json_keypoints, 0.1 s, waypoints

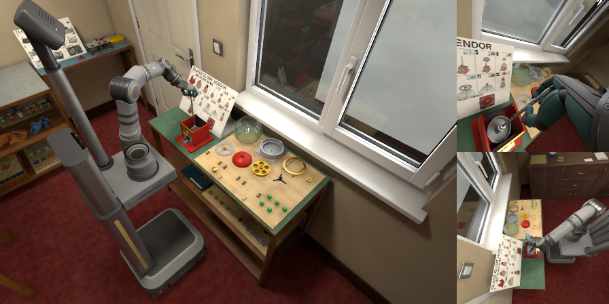R 457 117 1111, 17 12 -98, 52 -86 -2, 8, tips 14 25 90, 15 54 91, 6 36 60. Base. Camera -182 -845 1920, 47 49 -74, 73 -69 0
{"arm": {"points": [436.6, 103.0, 1228.0, 449.8, 129.4, 1110.9, 464.1, 105.6, 1110.4], "thumb": [14.0, 24.8, 90.1], "index": [14.8, 54.1, 91.4], "middle": [5.7, 36.4, 60.3]}, "base": [0.0, 0.0, 0.000]}

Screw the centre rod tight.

{"arm": {"points": [446.2, 92.9, 1228.8, 444.0, 122.4, 1111.7, 468.8, 110.9, 1111.5], "thumb": [14.1, 24.3, 90.2], "index": [14.9, 53.6, 91.4], "middle": [5.7, 36.5, 61.5]}, "base": [0.2, 0.8, 0.000]}
